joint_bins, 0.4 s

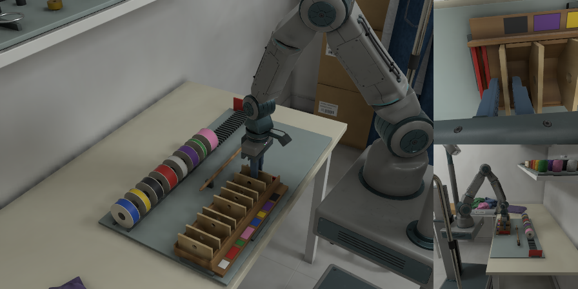R joints -41 31 -26 132 36 24 -22, 408 110 77, -1 0 -100, -10 99 0, 17. Torso joints 511. Base. Camera -146 1001 897, 51 -65 -57, -79 -61 -2

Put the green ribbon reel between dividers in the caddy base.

121 124 108 99 105 163 146 68 128 128 128 128
